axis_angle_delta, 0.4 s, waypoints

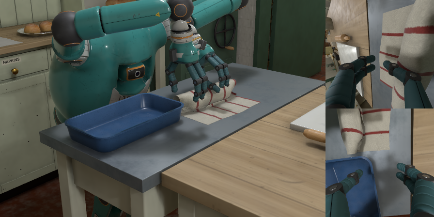R 573 -190 106, 1 10 -99, 100 -6 0, 76, tips 0 -47 145, 12 46 147, -12 46 147. L 556 -15 75, 69 -4 -72, -72 4 -69, 17, tips 0 16 144, 12 -18 146, -12 -17 146. Base. Camera 1376 -1103 521, -65 67 -36, 72 70 -2

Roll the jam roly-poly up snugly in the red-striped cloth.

right position: 0.0 0.0 0.0; gripper: 7.8; thumb: 0.0 -0.1 0.0; index: 0.0 0.1 0.0; middle: 0.0 0.1 0.0
left position: 5.6 -0.2 -1.3; rotation: 0.67 -0.71 -0.20 0.3; gripper: 2.3; thumb: 0.0 0.6 0.1; index: 0.0 0.0 0.0; middle: 0.0 0.0 0.0
base: 0.0 0.0 0.0
